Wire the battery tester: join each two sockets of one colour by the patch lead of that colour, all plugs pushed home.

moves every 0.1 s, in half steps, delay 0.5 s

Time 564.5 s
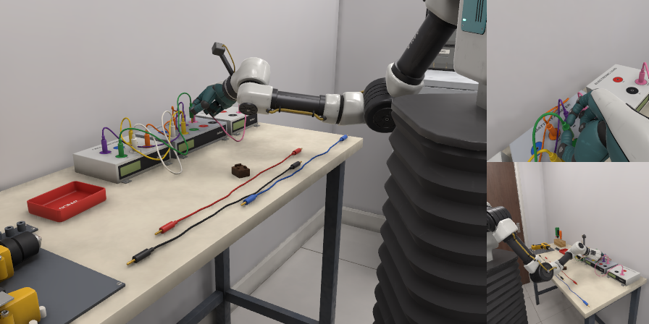C520 R463575561421561497496500600001t518535606i519557608m507545562r490543556l478542551e578560515

hold
hold
R501496498
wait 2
R505502497499500502500
R507510498499500504500
R509516498501500504500
R507516498501500504500
R504512499
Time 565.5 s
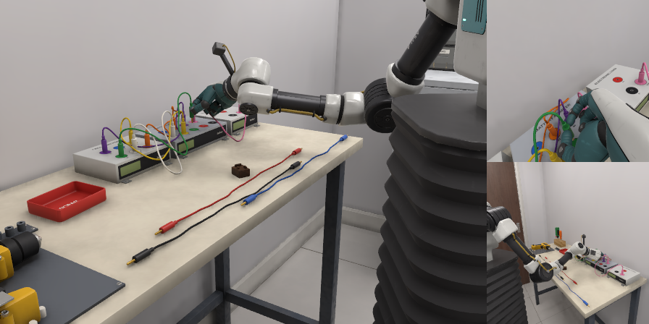C520 R463574561421561497496500600001t518535606i519557608m507545563r490543556l478542551e578560515

R500510500
R500508500
R501506498
R502504499
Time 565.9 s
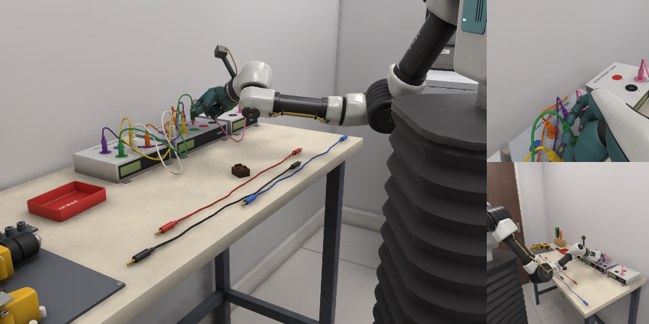C520 R464577561420560497496500600001t518535606i519557608m507545563r490543556l478542551e580561514

hold
Rt501510495i501490495
Rt501512494i501488494
Rt501514492i502487492
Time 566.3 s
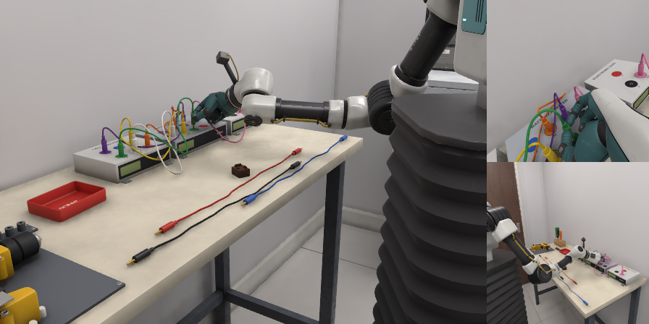C520 R464579561419559497496500600001t518535606i519557608m507545563r490543556l478542551e580561514

Rt501516491i503485490
Rt502518490i504483489
Rt502519488i504482487
hold
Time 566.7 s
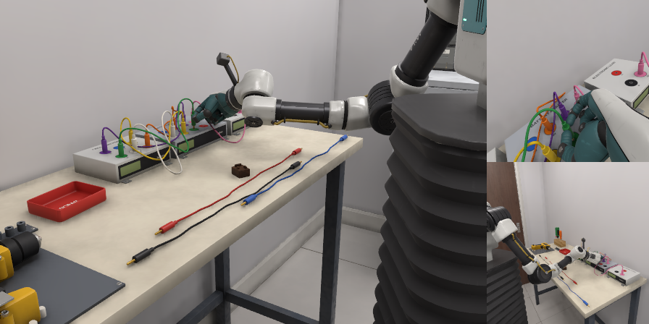C520 R464580561419559497496500600002t518535606i519557608m507545563r490543556l478542551e580561514

hold
hold
Rt503526482i506476482
R501500498t503527480i506475480
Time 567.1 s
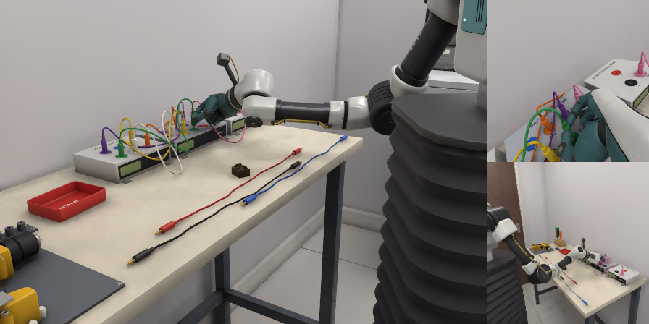C520 R464580561419559497496500600001t518535606i519557608m507545563r490543556l478542551e580561514

R501504498
R501508498t503528479i506474479
R502514499499502498500
R502518499
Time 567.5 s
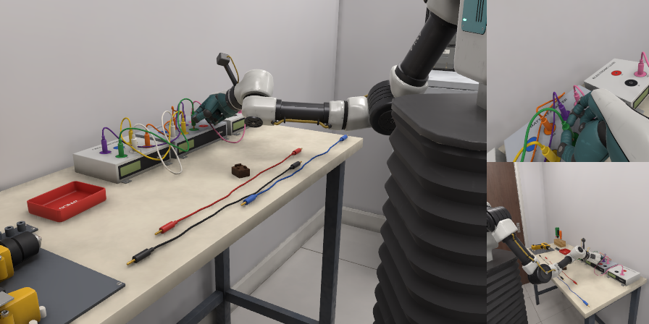C520 R464580561419559497496500600001t518535606i518557608m507545563r490543556l478542551e580561514

R500520500
R502522501499500498500
R502526499
R502530499
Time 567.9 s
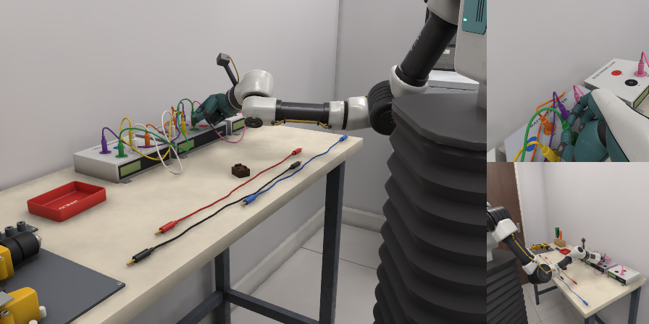C520 R464580561419559497496500600001t518536607i519557608m507545563r490543556l478542551e580561513

hold
hold
hold
hold
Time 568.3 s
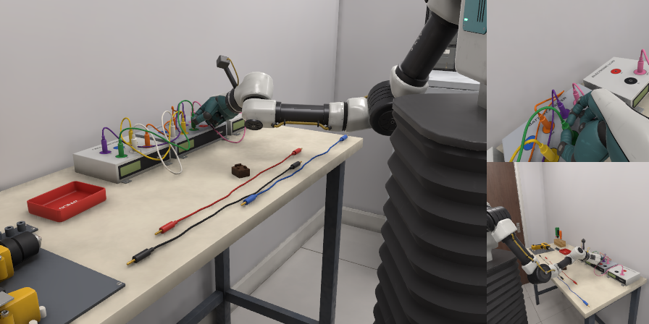C520 R464582561419559497496500600001t519536607i519558609m507545563r490543556l478542551e580562513

hold
hold
R500510500t502526480i505476481m500499501r500500501
R498504499t501516489i503486490m500499505r500500503l501498503
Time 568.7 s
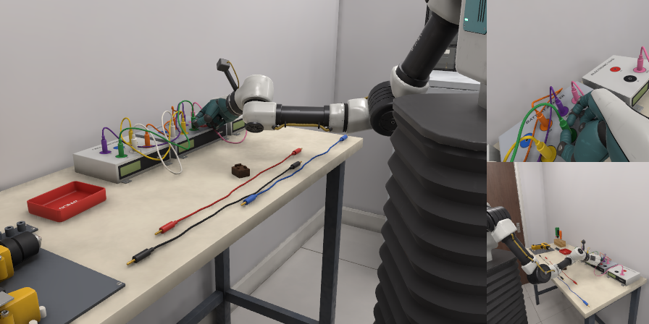C520 R465583561420560497496500600001t519536607i519557608m507545563r490543556l478542551e580562513

R499500498499500502500t499503498i500499498m499500507r500498507l501498506
R499496498t498497500i499504500m499499509l501498507
R498490499499500504500t498497499i500505500r500499505l500499506
R496484501t499496499r500500504l500500505
R494478500t500499500i500501500r500500505l500500504
R494474500m500500501r500500505l500500503
R494472500501498504500r500500504
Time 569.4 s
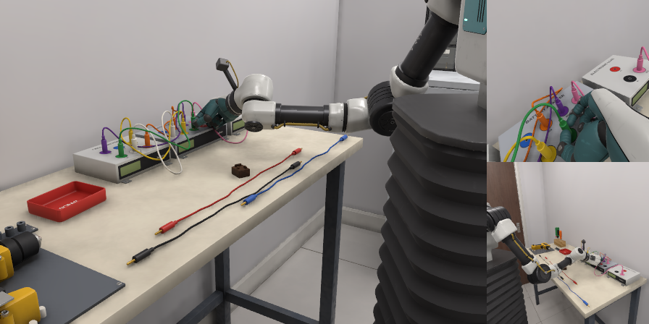C520 R465583561420560497496500600000t519535607i518557608m507544568r490542558l479540554e580562513

R496474499r500499500l500500499
R499482498r500500498
Rl500500498
hold
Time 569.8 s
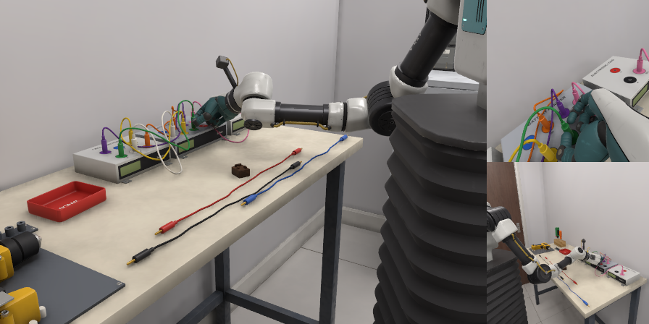C520 R464581561420559497497501600005t517532606i518562608m506543574r490540565l479539560e580562513

hold
R502496499501500498500t500505500i500495500
hold
R502496499i501495500
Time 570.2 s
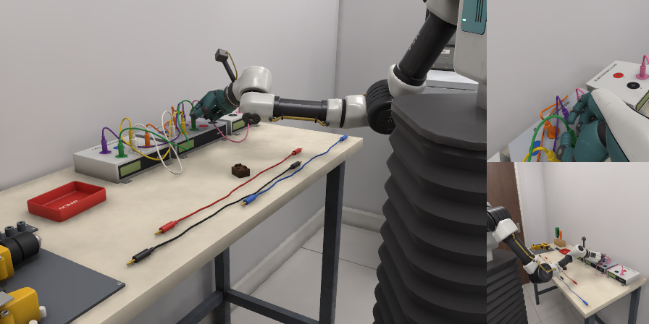C520 R463577562419558497496500600005t518533607i518562608m506543574r490540567l478539561e579561514

Rt500497500i501495500
R502500499i501495500
R502502499i500495499
R503508497501500498500i500497499
R505512497t500503499m500500499r500500499
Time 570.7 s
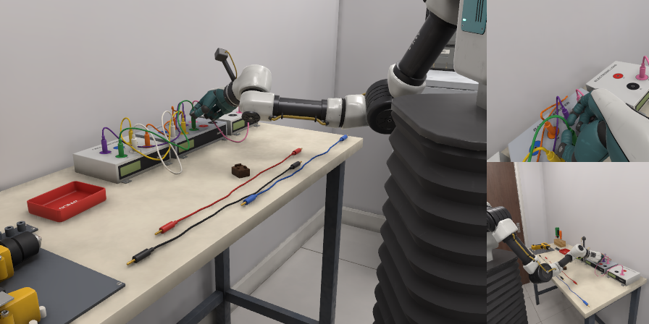C520 R463577562419559497496500600000t518536607i518558608m506543574r490540566l478539560e579561514

R505516497499500498500t501506497i501496497m500500497r500500497l501500497
R504522499t501506497m500500497
R504526499t500506497i500495498m500500497r500500497
R506532500499502496500t500506498i501495499m500500497r500500497l501501497
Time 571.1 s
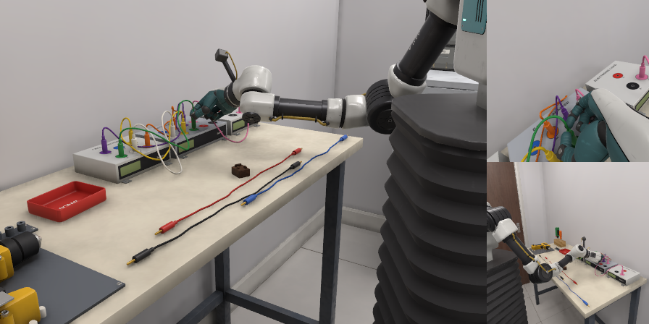C520 R463578562419559497496500600000t518533607i519553608m506543574r490540566l478539560e579561514

R507538498i501495499m500500497r500500497
R507544498498502493500m500500497r500500497l500501498
R506544500m500500497r500500497l500500498
R506536500
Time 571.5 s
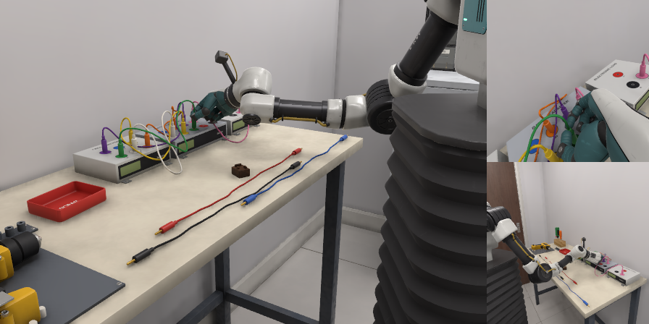C520 R463579562419559497496500600000t518535606i520552606m506543571r490540563l479539557e579561514

R507520498497502497500m500500497r500501498l500501498
R505506497498502499500
R505504497
R505504497m500501498r499501499l500501499
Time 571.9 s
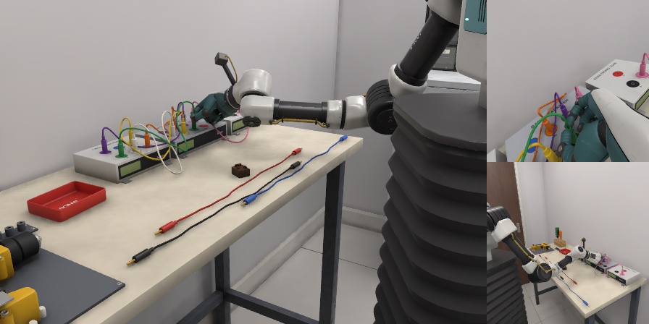C520 R463580562420559497496500600000t519535606i520552605m506543567r490540560l479540554e579561513

R505504497500500500500
hold
Rt499507497i500495498m500501500r500501499
R503504497500500500500t499505497i500496498m500500501r500501500
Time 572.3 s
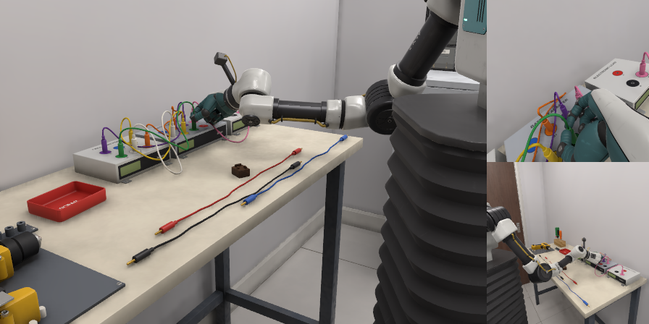C520 R463580562420560497496501600000t519535606i520551606m506544564r490541558l479541552e579561513

R502500499t499501499i499503500m500500502r500500502l501499503
R502498499t500496501i499510501m500499506r500498507l501497505
R502496499499500502500t499494500i498512501m500499510r500499505l500498504
R507490498t499494500i498511501
R514476493t500497500i499505501m500500505r500500502l500500502
R527466482502494499500i500501500
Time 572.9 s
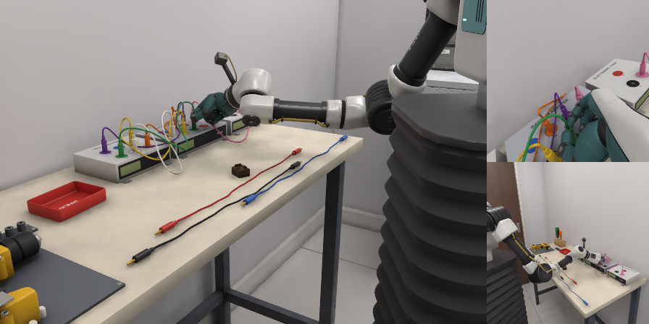C520 R463580562420559497496500600000t518535606i519552607m506545563r490542557l478542551e579561514

R539462469506484493500t500501500r500500502
R549468449507476489500r500500502l501500502
R552476429507472489500r500500502
R552488414507472489500
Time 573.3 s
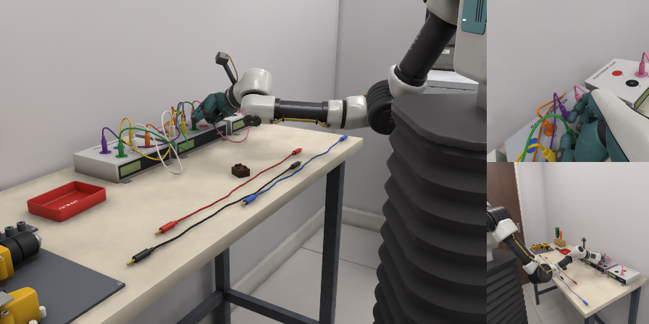C520 R464579562419559496496501600010t517529606i518565608m506543573r490541562l478539556e580561514

R546496413505472489500
R536502419505472489500
R527504431505470489500
R521506444507470487500
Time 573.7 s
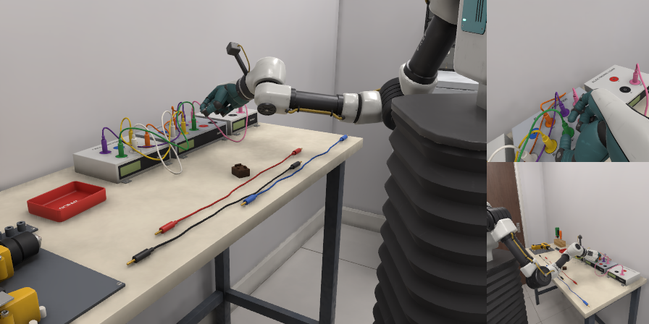C520 R472573554423563490485498599010t517529606i518565608m506543574r490541565l479539559e588561518

R515504458507472487500
R510502472504478491500
R504498486503488497500
hold
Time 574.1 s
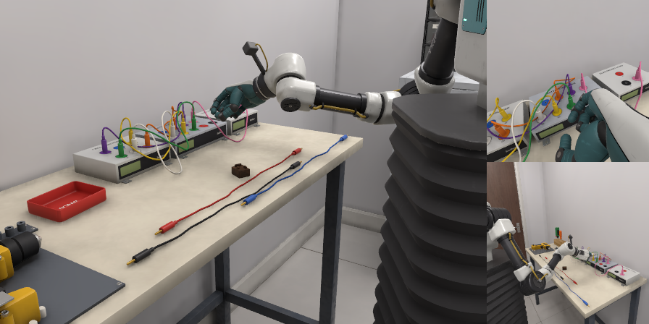C520 R480573538430569479467496594010t517529606i518565608m506543574r490541566l479539559e599562518

R499498498500498500500
hold
hold
hold
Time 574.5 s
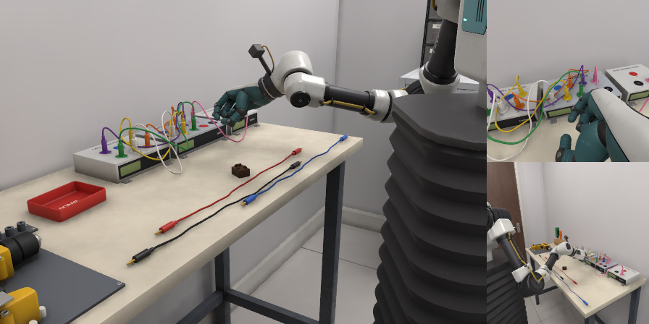C520 R484575530440574471451495587010t517529606i518565608m506543574r490541566l479539559e603561518

B503506500
R501496498 B509515500
B515526500
B521536500
B526545500
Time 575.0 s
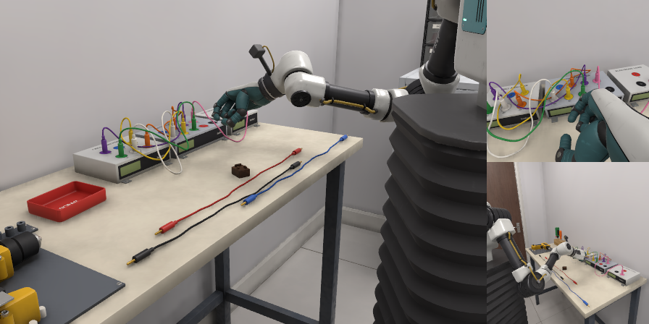C520 R484575530440574470450495586010t517529606i518565608m506543574r490541566l479539559e603561519

B530550499
B532555499
B532556500
B532556500
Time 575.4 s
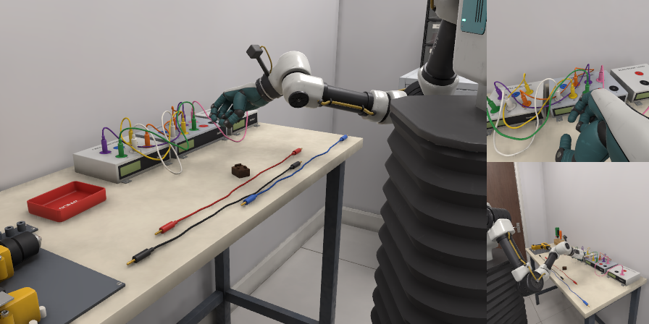C520 R481575526440574470450495586010t517529606i518565608m506543574r490541566l479539559e600561513

B531553499
B528548499
B524541500
B519533500
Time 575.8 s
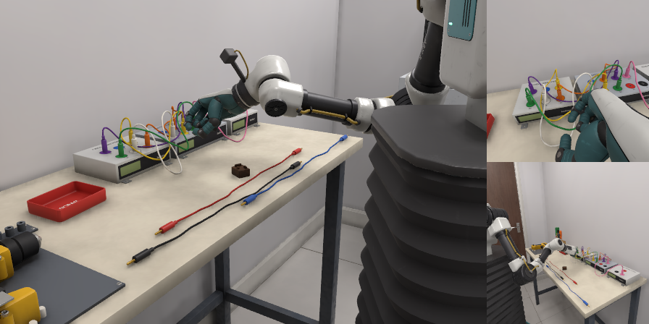C520 R467574504440574470450495587010t517529606i518565608m506543574r490541566l479539559e586561492

B513523500
B507512500
hold
hold
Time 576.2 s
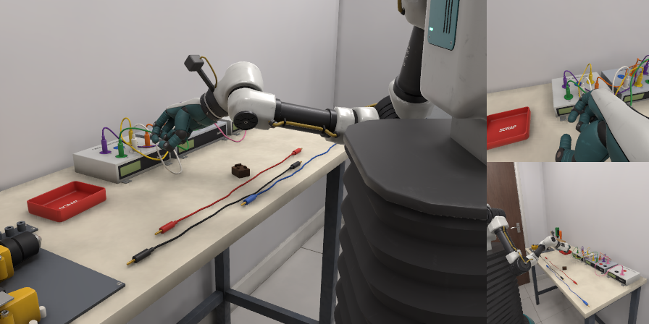C520 R452575482440574470450495587010t517529606i518565608m506543574r490541566l479539559e572561471

hold
hold
hold
hold
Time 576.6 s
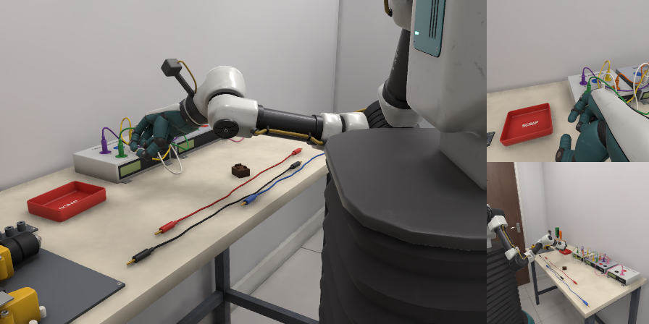C520 R445575471440575470450495587010t517529606i518565608m506543574r490541566l479539559e566560461

hold
hold
hold
hold
